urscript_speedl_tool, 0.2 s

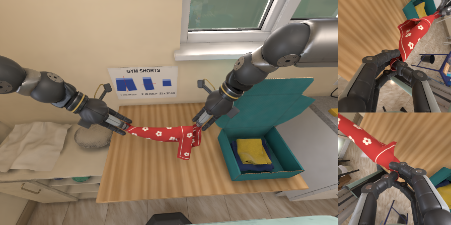R 111 398 301, -37 93 0, 64 25 73, 0, tips 0 -2 144, 23 -2 144, 0 13 149, -23 0 145. L -155 398 287, 62 78 6, 65 -47 -60, 0, tips 0 2 144, 23 1 144, 0 -12 150, -23 3 144. Base. Camera 720, 0 75 66, 100 0 0

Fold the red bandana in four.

speedl(in_tool([0.008, -0.007, -0.008, 0.06, 0.05, -0.55]), a=5) # right
rq_move(255) # right
set_thumb([0.000, 0.000, 0.000]) # right
set_index([0.000, 0.000, 0.000]) # right
set_middle([0.000, 0.000, 0.000]) # right
set_ring([0.000, 0.000, 0.000]) # right
speedl(in_tool([-0.009, 0.004, -0.013, -0.05, 0.00, 0.65]), a=5) # left
rq_move(255) # left
set_thumb([0.000, 0.000, 0.000]) # left
set_index([0.000, 0.000, 0.000]) # left
set_middle([0.000, 0.000, 0.000]) # left
set_ring([0.000, 0.000, 0.000]) # left
set_base([0.000, 0.000, 0.00])
